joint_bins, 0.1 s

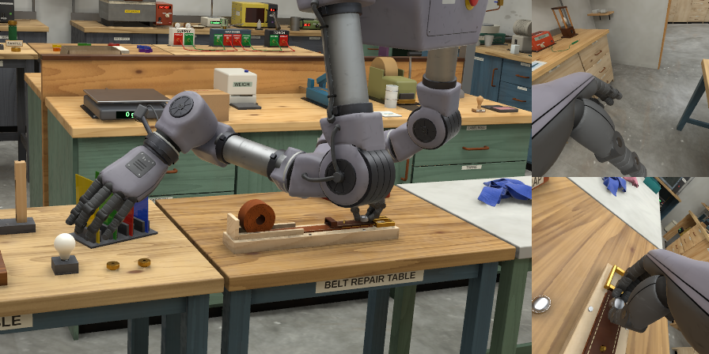R joints -2 11 71 -19 -90 127, 301 -461 56, 1 0 -100, -57 -82 -1, 16, tips 14 30 124, 22 61 125, 5 61 125, -12 43 56, -28 40 51. L joints -23 6 119 -38 -80 115, 328 412 247, 48 9 -87, 17 -98 0, 96, tips 15 12 123, 26 -105 124, 5 -106 125, -16 -106 122, -40 -102 103. Torso joints 723. Base. Camera -664 1326 682, 56 -79 -26, -80 -59 6

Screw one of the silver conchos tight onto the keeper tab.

138 133 118 152 115 160 3 128 128 128 128 128 128 128 128 128 128 128 128 128 128 128 128 128 128 128 128 128 255 128 128 128 128 128 128 128 128 128 128 128 128 128 128 128 128 128 128 128
